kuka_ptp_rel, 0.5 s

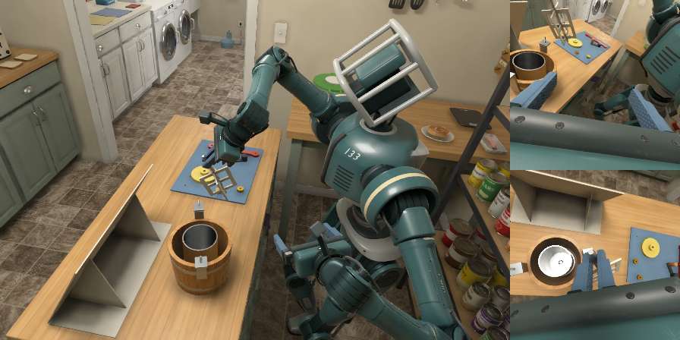R joints 130 1 -107 80 -83 92 70, 508 1 1223, 50 -31 -81, -6 -94 32, 9. L joints -1 64 31 119 -41 87 -43, 313 262 1192, 6 -93 -35, -99 -9 8, 110. Torso joints 440. Base. Camera 553 764 1772, -18 -78 -60, -98 18 6

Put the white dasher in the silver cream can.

R: PTP_REL {A1 -1.34, A2 -10.36, A3 -4.36, A4 -3.83, A5 -10.16, A6 -9.80, A7 26.11}
R: GRIP(0.3)
L: PTP_REL {A1 0.05, A2 0.08, A3 -0.03, A4 0.15, A5 0.01, A6 -0.14, A7 0.11}
